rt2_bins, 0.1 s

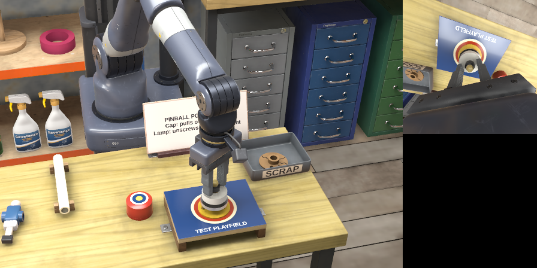R 570 144 106, 0 0 -100, 58 -81 0, 33. Camera 1597 -119 1036, -78 18 -60, 21 98 2

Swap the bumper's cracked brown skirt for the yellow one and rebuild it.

0 127 128 128 128 128 171 178
